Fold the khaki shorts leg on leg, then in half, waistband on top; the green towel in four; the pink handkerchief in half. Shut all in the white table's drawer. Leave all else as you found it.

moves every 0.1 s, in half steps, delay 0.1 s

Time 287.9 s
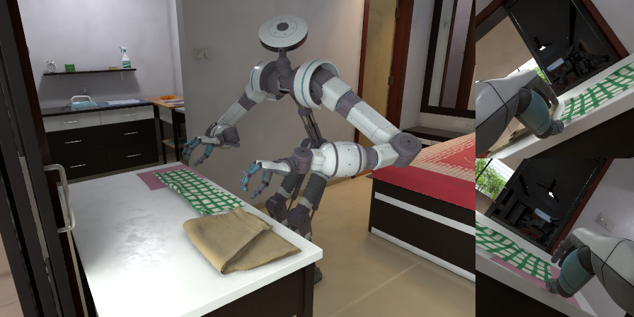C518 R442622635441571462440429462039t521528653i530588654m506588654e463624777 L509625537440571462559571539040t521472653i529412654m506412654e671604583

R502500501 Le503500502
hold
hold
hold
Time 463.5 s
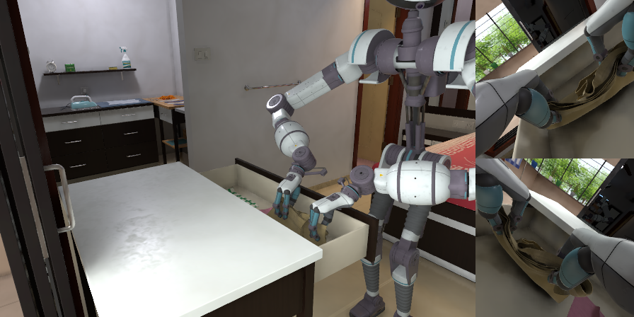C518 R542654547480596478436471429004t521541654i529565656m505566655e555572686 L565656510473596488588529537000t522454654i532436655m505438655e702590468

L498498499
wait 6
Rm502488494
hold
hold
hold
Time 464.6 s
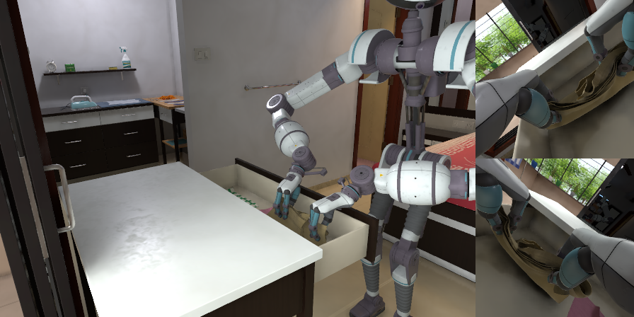C518 R542654547480596478436471429003t521541654i529565656m506566654e555572686 L566656510473596488588529537000t522454654i532436655m505438655e702590468

R500500500501500498500
R502502501504502498500 L502502501501500498500
R505506503505502496500 L505506503503500495500
R510514507506500495500 L509514504504500491500e492492494
R513522509507500493500 L513520506505502489500e492492494
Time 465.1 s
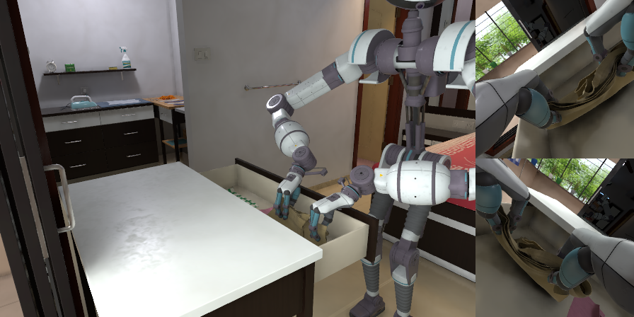C518 R542654547482596480435473429003t522541654i529565656m507566654e555572685 L566657510475596490589527537000t522454654i532436655m505438655e702590468

R515526510510500492500 L514526507504502488500e492496497
R518528510511500491500 L518530510504500488500e494500501
R516526509511500491500 L516528509504500488500
R515526510508500491500 L516528509505500489500
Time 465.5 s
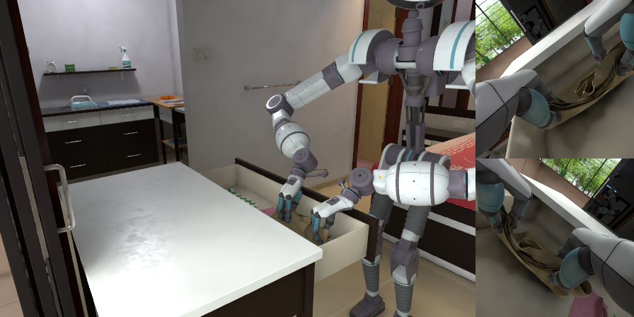C518 R545660549487598486434481428004t522541654i529565656m507565654e555572684 L569662512482598493591520537000t522454654i532436655m505438655e701589467

R515530510508500491500 L516530509505500489500
R516530511508500491500 L518530510505500489500
R515528510509500494500 L516528509502500489500
R513528509506500495500 L514528507501500491500
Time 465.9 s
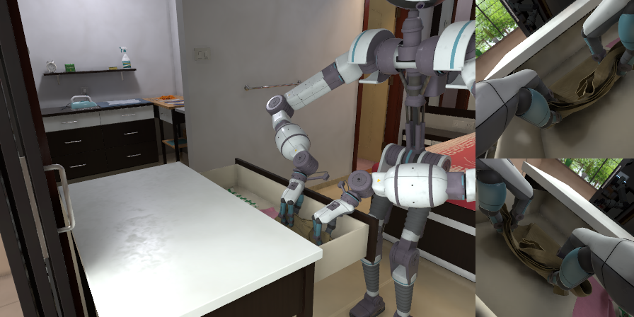C518 R548665551492599491433488427004t522541654i529565656m507565654e555573682 L572668514489599496592512538000t522454654i532436655m505438655e700590468

R510524507505500496500 L510524507502500494500
R507514505e495498494 L507516505
R503506502503500499500e495494494 L503508502501500498500
Re497496498
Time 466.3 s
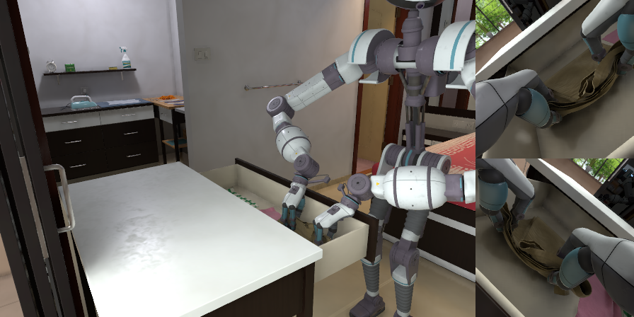C518 R551670552495600495432493427004t522541654i529565656m507565654e555574681 L574672515493600497592507538000t522454654i532436655m505438655e700591469

R502500501501500498500
hold
hold
L501498498
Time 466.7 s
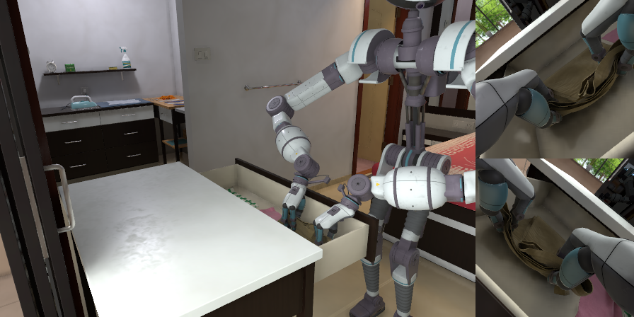C518 R551670553495600495432493427004t522541654i529565656m507565654e554573680 L575673516494600498592507538000t522454654i532436655m505438655e700591469

hold
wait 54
Rt504536486i499476490m500489495 Lt503465485i497523489m501510494
R502500501t502524493i500487495m500495497 L502500501t501477492i497513494m501504497
R503500502501498498500t500508498i500502498m499504499 L503500502499500497500t500494498i499495500m501495499
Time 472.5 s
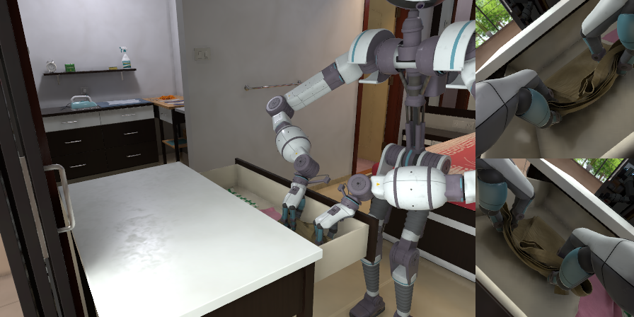C518 R551670553495600495432493427004t521541654i530565656m507566655e554573680 L575673516494600498592507538000t522454654i531436655m505438655e700591469

Rt500508499i500506501m499502500 Lt500496499i500499499m501496500
R503498502t500506499i500510500m499505500 L503498502t500499499i501497499m501494500
R503498502503500499500t500506499i500502498m500501500 L503498502501500498500t499499499i500500498
R503498502t500502498i500503496m500504499 L503498502t499502499i500497498m501493500
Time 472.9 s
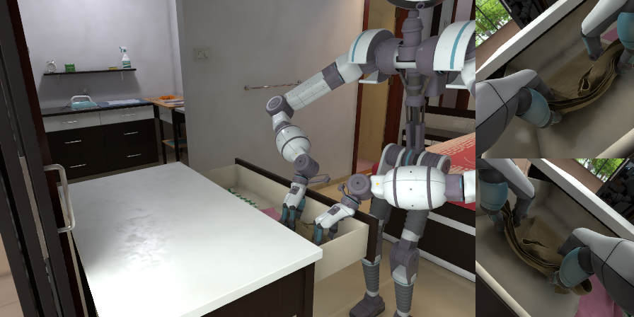C518 R551670553496600496433494426008t522543654i530573657m505570655e554573681 L575673516495600497592506538001t522453654i530431655m506433654e700591469

R504498501501500498500t500504498i500498496m501501499 L502498501501500498500t499501500i500499499m500496500
R504498501t500500498i499501497m500504499 L503498502t500505500i500495499m500496500
R503498502502498497500t499498499i499502499m500504499 L503498502499500497500i500497500
Rt499493499i499506499m500508499 L503498502t500506500i500494501m500496500
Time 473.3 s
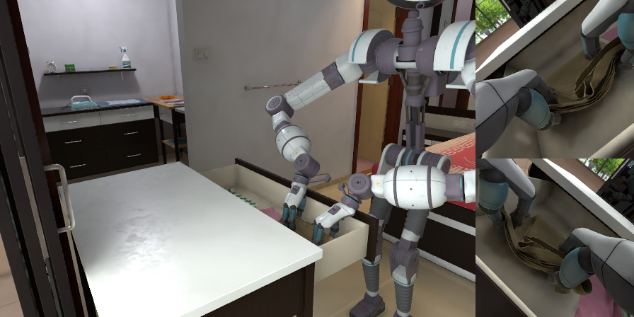C518 R552670553497600497432496426010t522544653i530575653m506574654e554573681 L576672516496600498592505538007t521455653i530428654m506427654e700591469

R502496501501500498500t499493500i500505500m500506500 L503498502501500498500t500503500i500498501m500498500
R503498502t500490500i500507501m500505501 L503498502501500498500t500505500i500496501m500496500
R503496502501500498500t500490500i501504502m500503501 L502496501501500498500t500502500i500499500m500498500
R503498502t500488500i501505502m500505501 L502496504501500498500t500505500i500495500m500495500
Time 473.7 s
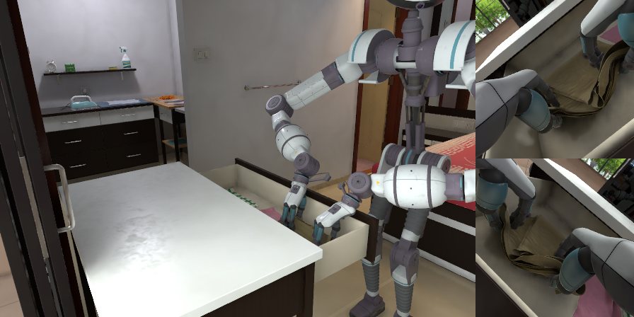C518 R553669554498600498433497426025t521536652i529582652m506582654e554572681 L577672517497600498592503538017t521460653i530424654m506424654e700590468

R502496501501500498500t500496500i500502501m500503500 L502498501501500498500t500501500i500499500m500499500e495492494
R502496501t500496501i500504501m500506500 L502498501t501504500i500496500m500496500
R502496501503500499500m500504500 L503496499499500497500t501501500i500498500m500499500
R502496501t501494501i500506500m500506500 L503496502t500505500i500495500m500495500
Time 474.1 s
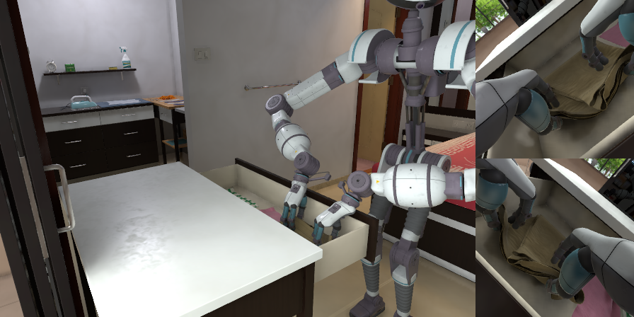C518 R553668554499600498433498426039t521527653i530586654m506586654e553571681 L577671517498600499592502538023t521464653i530420654m506420654e699589468

R502496501501500498500t501498500i500502500m500502500 L502496501501500498500t500501500i500499500m500499500
R502496501501500498500t501495500i500504500m500504500 L500496500501500498500t500504500i500496500m500496500
R502498501501500498500t500499500i500501500m500501500 L500496500501500498500t500501500i500499500m500499500
R500498500501500498500t500497500i500505500m500505500 L500496500501500498500t500505500i500495500m500495500
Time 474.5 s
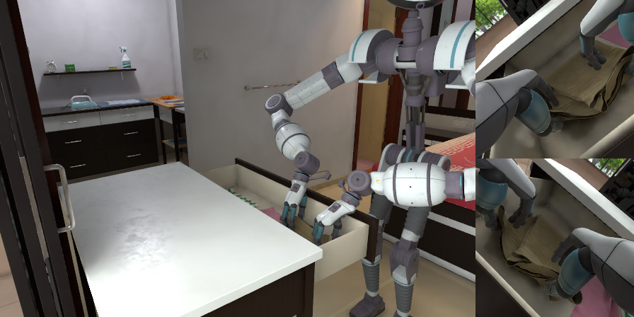C518 R554668555500600500433500426048t522522653i530591655m506591655e553571681 L578670517499600499592501538030t521467653i530417654m506417654e699589467

R500498500501500498500t500501500i500502500m500502500 L500498500501500498500t500502500i500499500m500499500
R498496499501500498500t500498500i500505500m500505500 L500498500501500498500t500505500i500496500m500496500
R501498498501500498500t499500500i500501500m500501500 L499498502t500501500i500499500m500499500
R498498499501500498500t500496500i500504500m500504500 L499498502501500498500t500504500i500495500m500495500
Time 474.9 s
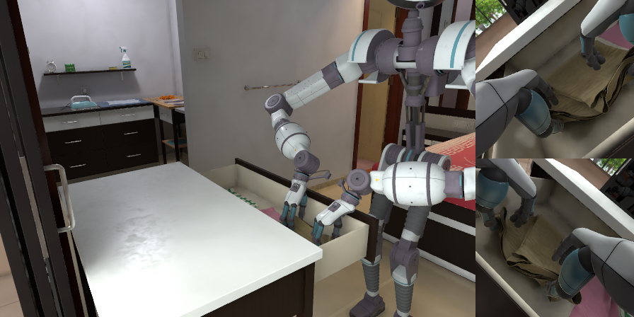C518 R554667555501600501433501426054t522521653i530595655m506595655e553570680 L578670517501600500592499539037t521471653i530413654m506413654e698589467

R500498500t500499500i500501500m500501500 L500498500t500501500i499499500m500499500
R498496499503500499500t500496500i500504500m500504500 L500498500499500497500t500504500i499496500m500496500
Rt500499500i500501500m500501500 Lt500502500i500499500m500499500
R500498500501500498500t500496500i500504500m500504500 L500498500501500498500t500505500i500496500m500496500
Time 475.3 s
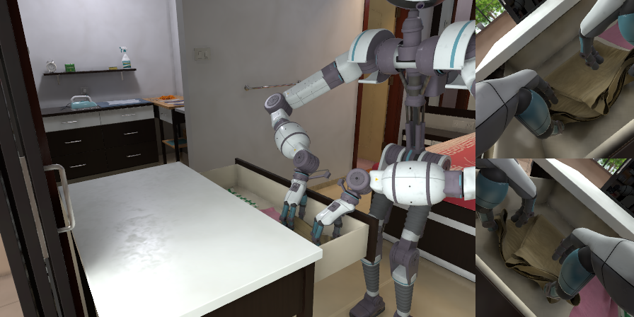C518 R554667555502600502433502426059t522518653i530598655m505598655e552570680 L578670517502600500592498538043t521474653i530410654m506410654e698588467

R502500501501500498500t500499500i500501500m500501500 L500500500t500501500i500499500m500499500
R500500500501500498500t500496500i500504500m500504500 L498498499501500498500t500504500i500496500m500496500
Rt500494500i500507500m500506500 Lt501506500i500494500m500494500
Rt500490500i500510500m500509500 Lt501510500i500490500m500490500
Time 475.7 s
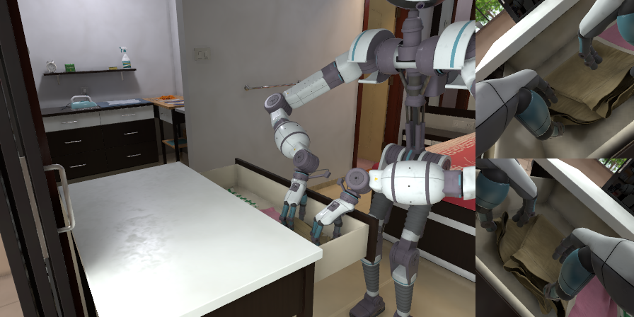C518 R554667554502600502433503426065t521515653i530600655m505601655e552570679 L578669517503600501592497538050t521477653i530407655m506407655e697588467

Rt500489500i500511500m500511500 Lt500511500i500489500m500489500
R500498500t500488500i500511500m500511500 Lt500512500i500489500m500489500
Rt500491500i500508500m500509500 Lt500512500i500489500m500489500
Lt500512500i500489500m500489500
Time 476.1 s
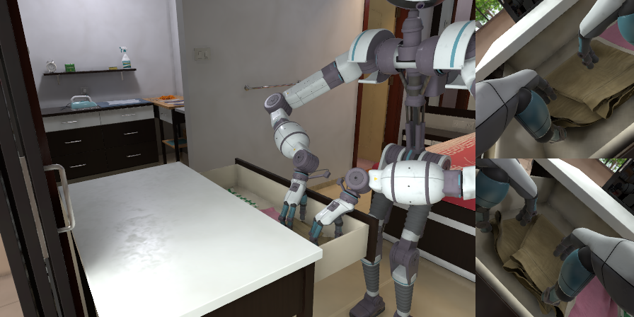C518 R554667554503600503433504426090t521503654i530613655m505613655e552570679 L578669517503600501592497538074t521489653i530395655m506395655e697588467

Lt500510500i500491500m500490500
Lt500506500i500494500m500494500
hold
hold
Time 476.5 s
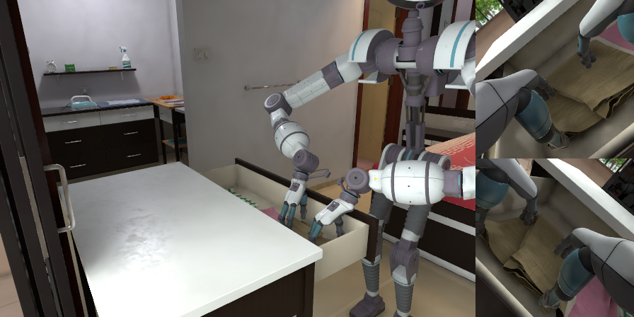C518 R554666554503600503433504426100t521497653i530618655m505618655e552569679 L578669517503600501592497538099t521502653i530383655m506382655e697588467

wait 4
Lm500499500
L502500501t500502500i500498500m500498500
L502500501501500498500
L502498501m500498500
R500498500 L500496500t500502500i500498500m500497500
R500494500 L502496501501502498500m500498500
